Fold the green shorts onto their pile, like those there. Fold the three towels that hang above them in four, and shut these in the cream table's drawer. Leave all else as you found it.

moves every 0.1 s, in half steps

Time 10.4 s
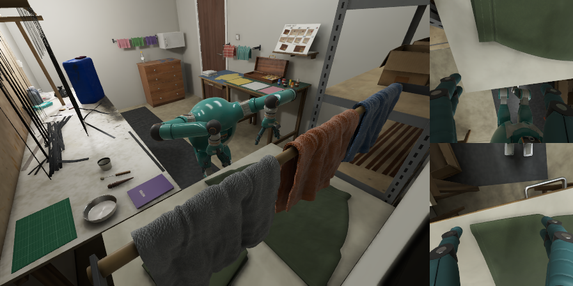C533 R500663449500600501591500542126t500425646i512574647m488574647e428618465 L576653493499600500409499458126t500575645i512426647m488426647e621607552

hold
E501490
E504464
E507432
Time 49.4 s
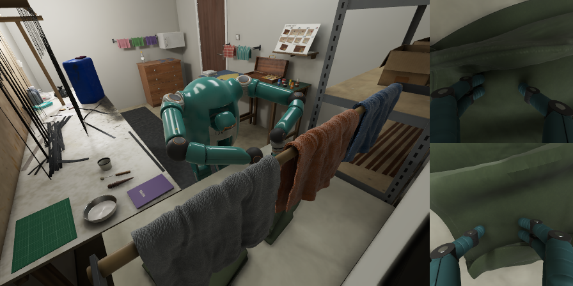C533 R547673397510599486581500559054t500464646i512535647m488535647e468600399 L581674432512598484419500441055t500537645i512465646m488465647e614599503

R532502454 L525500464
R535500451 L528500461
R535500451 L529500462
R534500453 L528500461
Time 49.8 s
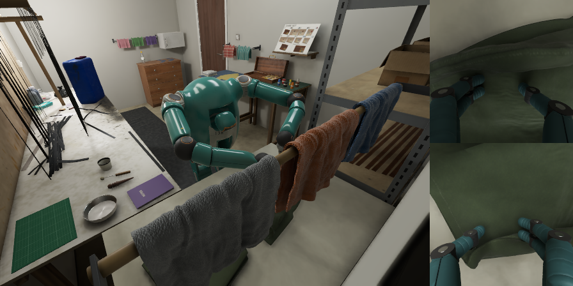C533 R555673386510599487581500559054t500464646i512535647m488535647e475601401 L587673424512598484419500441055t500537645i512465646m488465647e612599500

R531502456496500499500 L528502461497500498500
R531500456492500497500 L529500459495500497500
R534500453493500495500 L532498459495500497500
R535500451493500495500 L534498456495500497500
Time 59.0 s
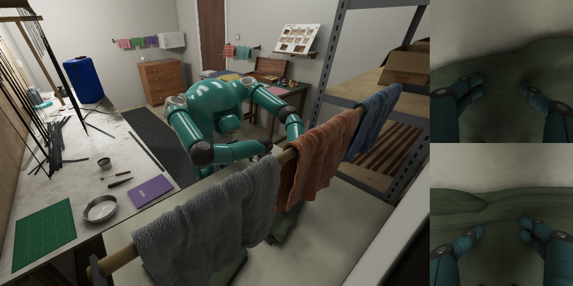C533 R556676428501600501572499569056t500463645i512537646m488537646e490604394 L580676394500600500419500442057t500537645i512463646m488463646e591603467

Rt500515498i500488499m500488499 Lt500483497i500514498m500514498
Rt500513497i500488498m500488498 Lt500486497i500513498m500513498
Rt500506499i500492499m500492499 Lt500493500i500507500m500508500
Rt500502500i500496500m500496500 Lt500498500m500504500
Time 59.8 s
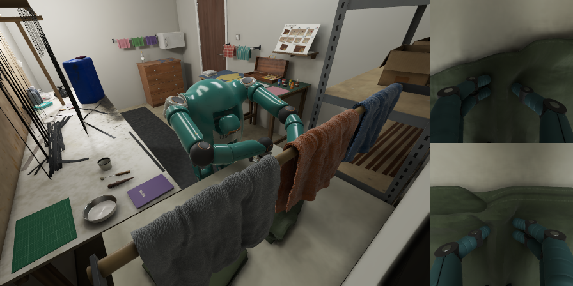C533 R556676427501600500572499569038t500471644i512526645m488527646e490604394 L580676394500600499419500442037t500527645i512473646m488473646e591603467

Rt500493501i500508501m500507501 L502506501502500501500t500509501i500493501m500493501
Rt500495501i500507501m500507501 Lt500507501i500494501m500494501
Ri500506502m500506501
R500506500i500505502m500505501
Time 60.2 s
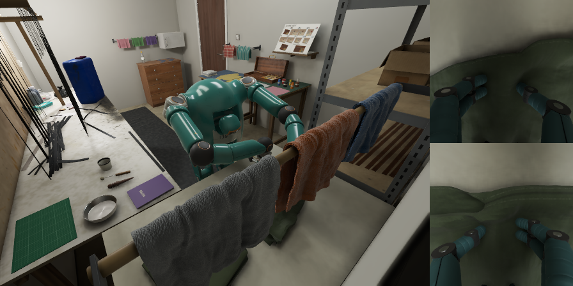C533 R556676427501600500572499569049t500465646i512531646m488532646e490604394 L580676394500600500419500442049t500534646i512468647m488468647e591603467

Rt500503499i500499500m500499500 Lt500497500i500502500m500502500
Rt500514497i500491498m500490498 Lt500488497i500509498m500509498
Rt500523493i500484496m500483496 Lt500480495i500515497m500515497
Rt500524493i500482496m500481496 Lt500481494i500516496m500515496
Rt500518495i500485497m500485497 Lt500485495i500513497m500513497
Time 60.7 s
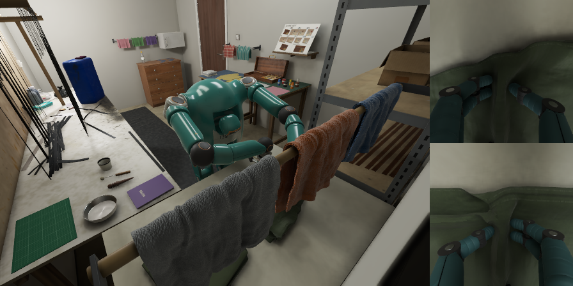C533 R556676428500600500572499569018t500484641i512519643m488519643e490604394 L580677394500600500419500442021t500518642i512480644m488480644e591603467

Rt500506499i500492499m500492499 Lt500495500i500507500m500507500
Rt500500501i500497500m500498500 Lt500499502i500502501m500502501
Rt500493503i500503502m500505502 Lt500506503i500496502m500496502
Rt500487505i500509503m500511503 Lt500511504i500491503m500491503
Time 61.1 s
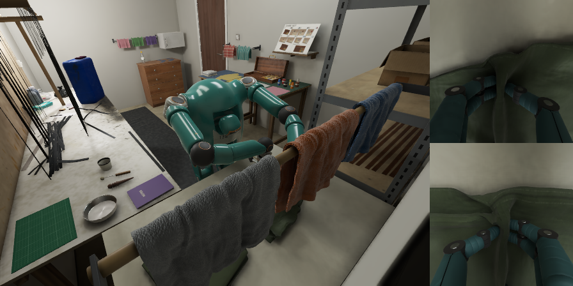C533 R556676427500600500572500569009t500488641i512514643m488513643e490604394 L580676394500600500419500442012t500514642i512485644m488485644e591603467

Rt500486505i500511503m500512504 Lt500512503i500490502m500490502
Rt500487504i500511503m500511503 Lt500511503i500490502m500491502
Rt500490502i500510502m500510502 Lt500509502i500492502m500492502
Ri500508502m500509502 Li500493502m500494502
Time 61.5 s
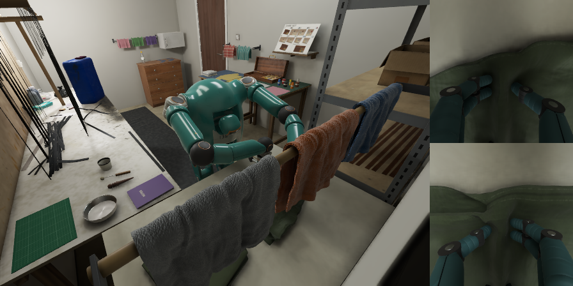C533 R556676427500600500572500569032t500474645i512523646m488523646e490603394 L580676394500600500419500442032t500525645i512476646m488476646e591603467

Rt500495501i500508502 Lt500505501i500494501m500495502
Rt500503500i500500501m500500501 Lt500497500i500501500m500501500
Rt500514496i500492498m500491498 Lt500488497i500508498m500507498
Rt500523492i500485496m500484496 Lt500481494i500515496m500513496
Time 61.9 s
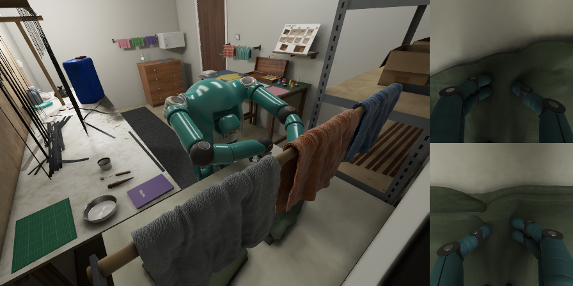C533 R556676427500600500572500569031t500475645i512523646m488523646e490603394 L580676394500600500419500442031t500524645i512476646m488476646e591603466

Rt500523491i500483495m500483495 Lt500480492i500516495m500515495
Rt500516494i500486496m500486496 Lt500484494i500514496m500514496
Rt500506499i500493499m500493499 Lt500493498i500507499m500507499
Rt500500502i500497501m500498501 Lt500500502i500502501m500502501
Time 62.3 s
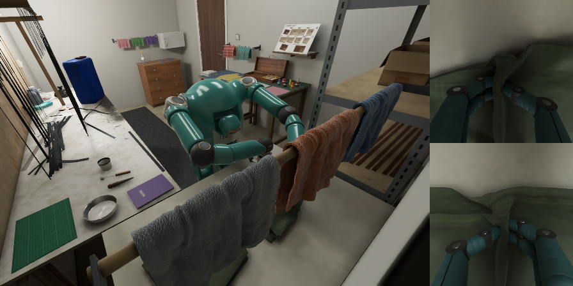C533 R556676427500600500572500569003t500491640i512512643m488511643e490604394 L580677394500600500419500442005t500509640i512488643m488487643e591603467

Ri500498501 Lt500501502i500501501m500501501
Rt500496502i500501501m500502501 Lt500502502i500500501m500500501
Rt500491504i500505502m500506502 Lt500500501i500502501m500502501
Rt500490505i500506503m500507503 Lt500500501i500501501m500501501
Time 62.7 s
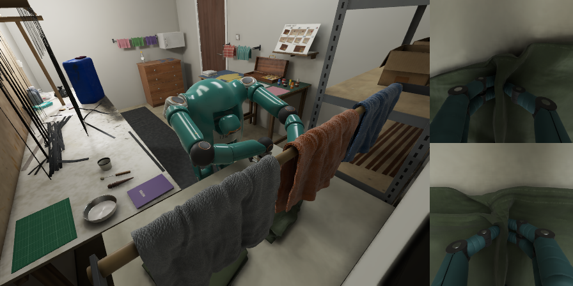C533 R556676427500600500572500569008t500487643i512513645m488512645e490604394 L580676394500600500419500442007t500512643i512488645m488487645e591603467

Rt500497502i500502501m500502501 Lt500495499i500505499m500505499
R500504500t500508497i500495499m500495499 Lt500492497i500507498m500507498
Rt500516493i500489496m500489496 Lt500493498i500506498m500506498
Lt500496499i500504499m500504499
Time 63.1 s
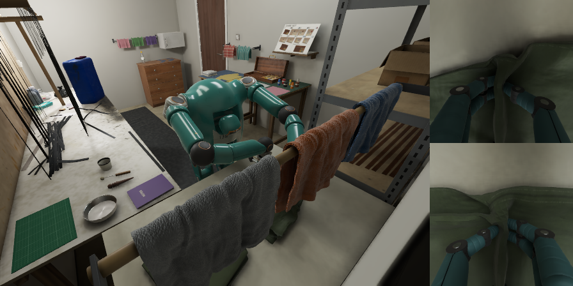C533 R556676428500600500572500569005t500489643i512511645m488511645e490604394 L580676394500600500419500442004t500510643i512489645m488489645e591603467

Rt500516492i500487495m500487495 Lt500492497i500507498m500507498
Ri500487495 Lt500490496i500509497m500509497
Rt500516492i500486495m500487495 Lt500483492i500514494m500514494
Rt500517491i500486494m500487494 Lt500482490i500516493m500516493
Ri500485494 Lt500482490
Rm500486494
hold
Rt500518491
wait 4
R498496499 L500498500
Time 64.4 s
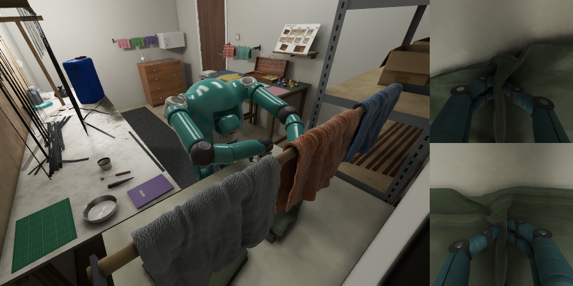C533 R556676428500600500572500569002t500491643i512510645m488509645e490604394 L580676394500600500419500442003t500509643i512490645m488489645e591603467

R497486498500498500500 L498488499500498500500
R495472496 L498472499
R494460498500496500500i500484493 L497458498500496500500
R494454498 L496454499500496500500
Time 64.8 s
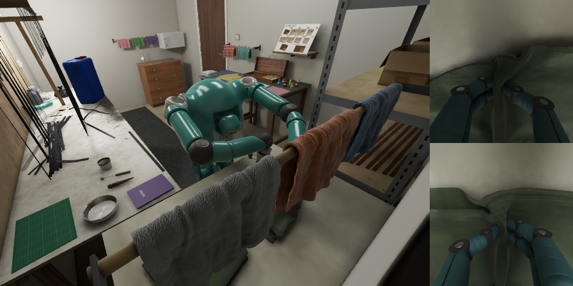C533 R555669427500600500571500571001t500491643i512510645m488509645e489600393 L579669394500600500420500440003t500509643i512490645m488489645e593600467

R494454498502496501500 L496454499500496500500
R494456498502496501500m500485493 L496456499500496500500
R494458498500496500500 L497456500
R495466496 L497466500500498500500
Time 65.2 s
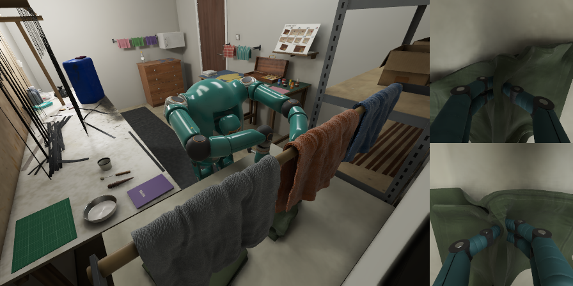C533 R553660426500600500569500573001t500491643i512509645m488509645e487595392 L579660394500600500422500438003t500509643i512490645m488489645e594595467

R497478498t500518490 L497478500
R498490499 L498490499502498501500
L500498500
L500502500500500500500
hold
